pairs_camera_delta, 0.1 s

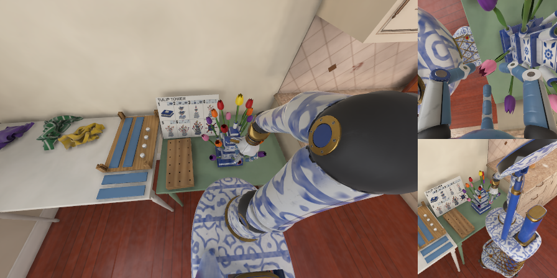R 148 89 660, -14 57 81, 66 -56 51, 50, tips 0 -33 146, 28 16 146, -29 16 146. Base. Camera 866, 0 -57 -82

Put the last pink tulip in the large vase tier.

position x=-6 y=-20 z=-40 rotation rx=-0.3 ry=+0.1 rz=-0.1 grip=+1 thumb thumb_x=+0 thumb_y=+0 thumb_z=+0 index index_x=+0 index_y=+0 index_z=+0 middle middle_x=+0 middle_y=+0 middle_z=+0 | base forward=+0 left=+0 turn_left=+0.0
